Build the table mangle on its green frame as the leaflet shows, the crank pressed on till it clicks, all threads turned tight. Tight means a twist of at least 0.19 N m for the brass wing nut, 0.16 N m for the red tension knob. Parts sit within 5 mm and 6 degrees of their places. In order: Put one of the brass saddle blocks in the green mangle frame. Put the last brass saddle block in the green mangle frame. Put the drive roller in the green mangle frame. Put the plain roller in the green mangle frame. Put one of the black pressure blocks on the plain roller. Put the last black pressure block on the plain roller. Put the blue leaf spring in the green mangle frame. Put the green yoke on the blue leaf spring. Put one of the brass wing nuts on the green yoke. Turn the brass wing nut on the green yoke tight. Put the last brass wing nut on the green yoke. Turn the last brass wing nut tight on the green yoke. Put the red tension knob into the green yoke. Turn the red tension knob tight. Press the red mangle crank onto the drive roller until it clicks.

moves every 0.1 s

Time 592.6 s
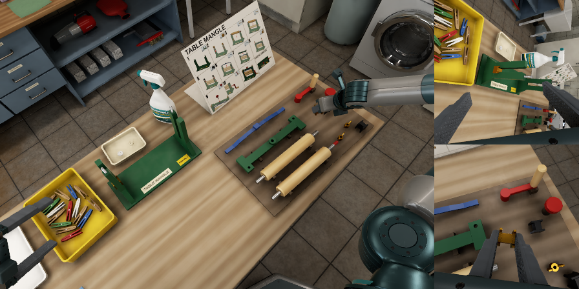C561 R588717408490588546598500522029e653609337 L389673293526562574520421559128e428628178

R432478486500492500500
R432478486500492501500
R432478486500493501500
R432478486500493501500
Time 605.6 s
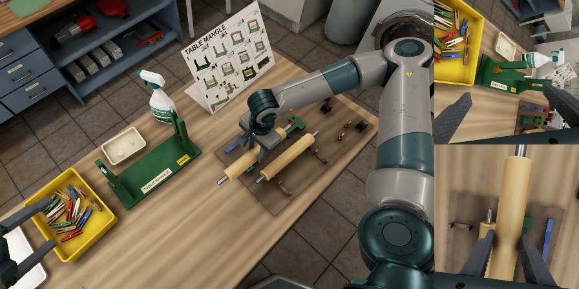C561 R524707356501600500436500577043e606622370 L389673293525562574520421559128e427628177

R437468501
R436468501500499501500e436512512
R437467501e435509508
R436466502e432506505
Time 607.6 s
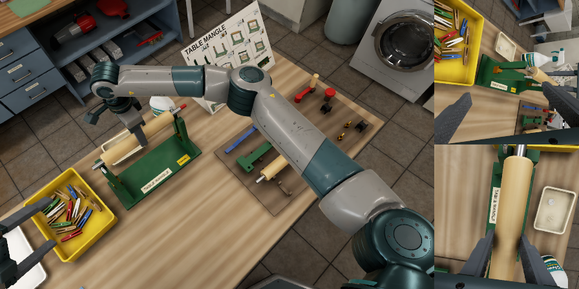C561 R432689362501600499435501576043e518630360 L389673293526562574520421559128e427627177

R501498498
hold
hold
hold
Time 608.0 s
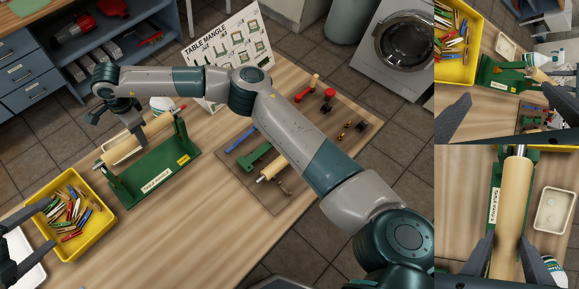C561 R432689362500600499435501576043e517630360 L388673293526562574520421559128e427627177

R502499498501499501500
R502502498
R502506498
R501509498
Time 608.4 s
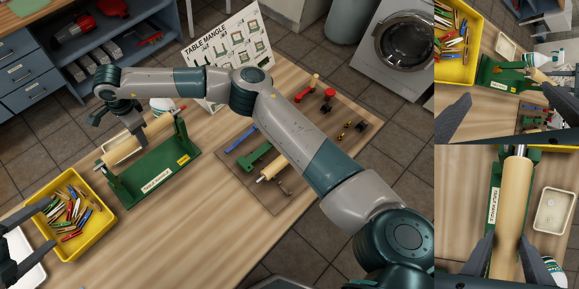C561 R432690362500600500434500575043e518631360 L389673293526562574520421559128e427627177

R501511498
R501513498
R501522498
R502532498
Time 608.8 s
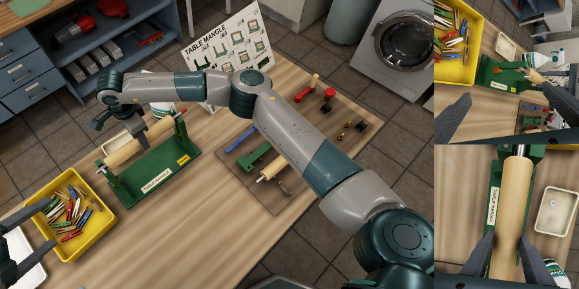C561 R432696362500600500434500575043e518633360 L388673293526562574520421559128e427627177

R502543498
R501548499
R501547499
R501541499
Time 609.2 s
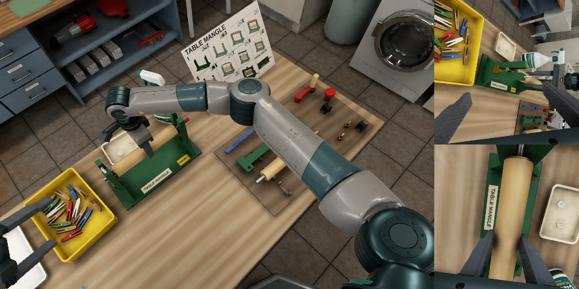C561 R432712362500600500434500575043e518641359 L389673293526562574520421559128e427627177

R501530498
R501520498
R501509498
hold
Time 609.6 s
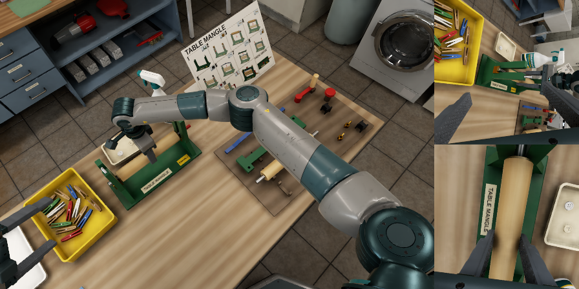C561 R432721362500600500434500575043e518645357 L389673293526562574520421559128e427627177

hold
hold
R501498499500500500521
hold
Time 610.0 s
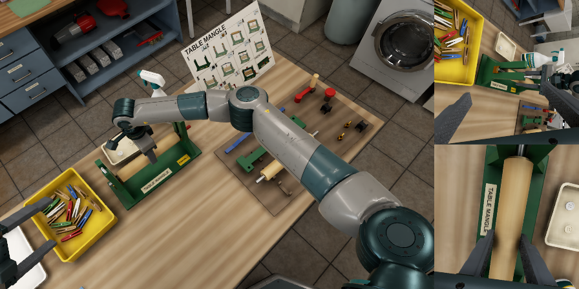C561 R432721362500600500434500575058e518645357 L389673293526562574520421559128e427627177

hold
hold
R501498498
R501487498
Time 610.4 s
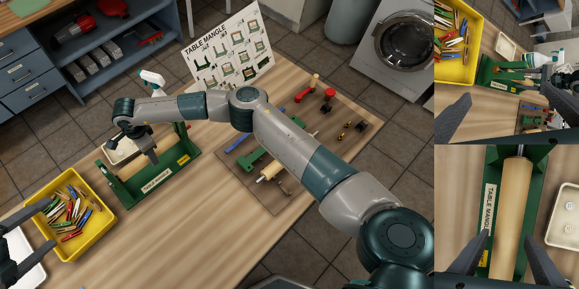C561 R432721362500600500434500575064e518645357 L389673293526562574520421559128e427627177

R503474498
R509461499
R519455500
R534454500
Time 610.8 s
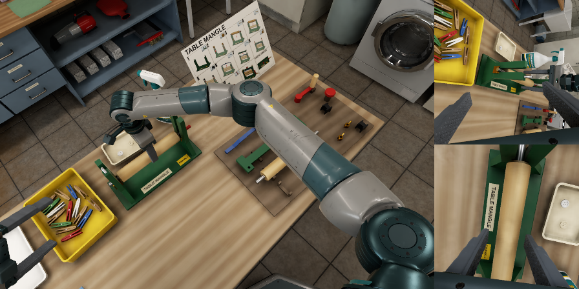C561 R434711362499600500434500575064e521641360 L389673293526562574520421558128e427627177

R548459501
R559467502e549485525
R565475503500501499500e556486524
R569485502
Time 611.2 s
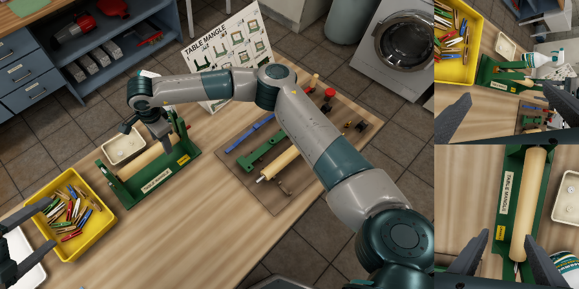C561 R451700363499600501434499575064e537635368 L389673293526562574520421558128e427627177

R571494502
R571503502
R571509502
R570514502499501499500
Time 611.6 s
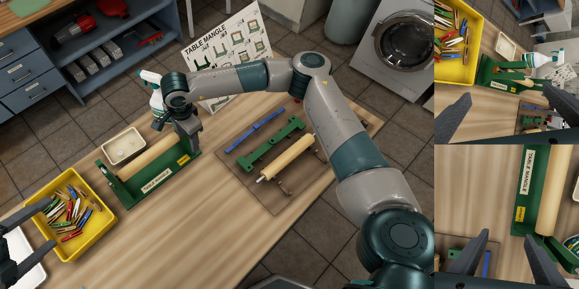C561 R473699364499600501435499576064e559633374 L389673293526562574520421558128e427627177

R570518502
R568520502
R568520503
R567520503
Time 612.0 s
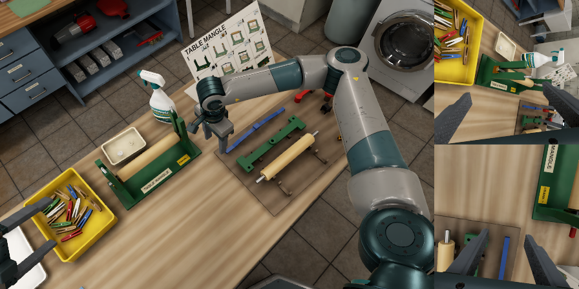C561 R495706365500600501435499576064e580631375 L389673293526562574520421558128e427627177

R568520503
R568521502
R568521502
R567521502500501500500
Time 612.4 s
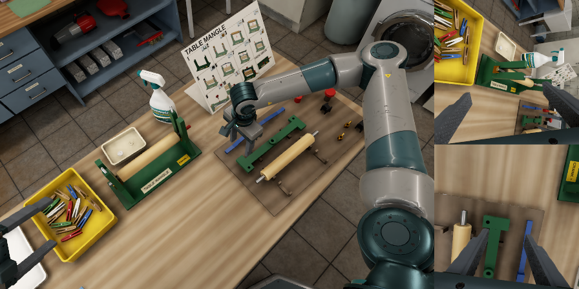C561 R517713366500600500435500576064e600625372 L389673293526562574520421558128e427627177

R567521502
R567520502e546478483
R567520502e545477481
R567520503e541479480
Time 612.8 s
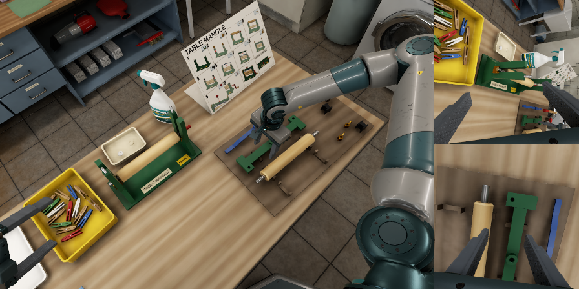C561 R538720367500600501436499577064e616617366 L389673293526562574520421558128e427627178

R565520502
R555516502500501500500
R543512501
R526507500
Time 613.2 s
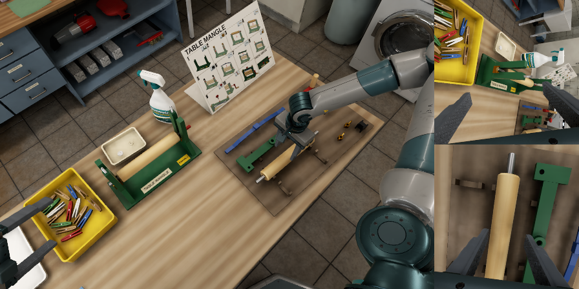C561 R557726368499600500436499577064e627610359 L389673293526562574520421558128e427627178

hold
hold
hold
hold
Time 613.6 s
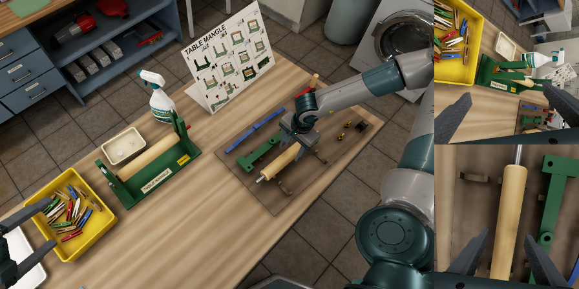C561 R560727368500600500436500577064e629609358 L389673293526562574520421559128e428627178

hold
R501506499
R501515499
R501523499
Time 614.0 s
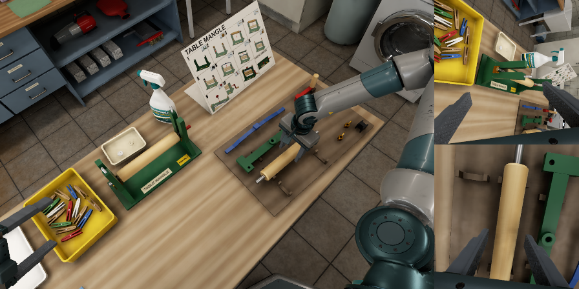C561 R560730368500600500436499577064e628609359 L389673293525562574520421559128e427627178

R501526499
R501523499
R500518499500500500500
R501510498
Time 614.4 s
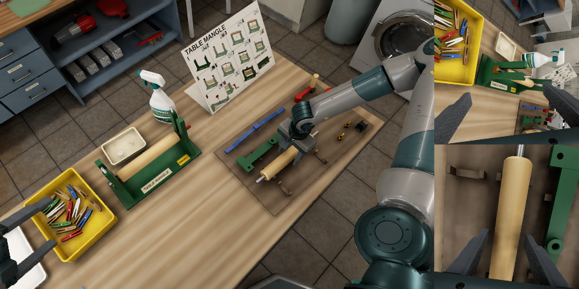C561 R560738368500600500436500577064e624612362 L389673293526562574520421559128e427627178

hold
hold
hold
R501499499500500500460
R500499499500500500460
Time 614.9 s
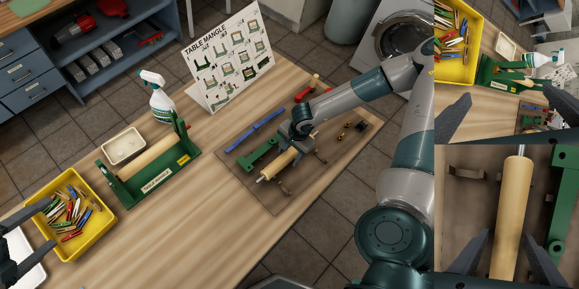C561 R561739368500600500436500577059e623613362 L389673293525562574520421559128e427627178

R500499499500500500460
R500499499500500500490
R500499499500500500490
R500499499500500500490
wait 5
R500491499
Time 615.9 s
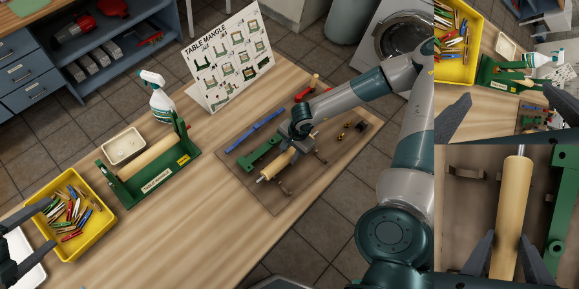C561 R560739368500600500436500577043e623613362 L389673293526562574520421559128e428627178

R499482499
R492469498
R481461497e505498497
R464457495e496507503
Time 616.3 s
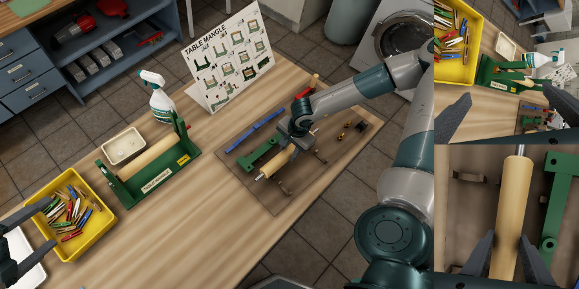C561 R558732368500600500436500577043e625611361 L389673293526562574520421559128e427627178

R449459496
R438461495500499500500
R434463495
R433464495
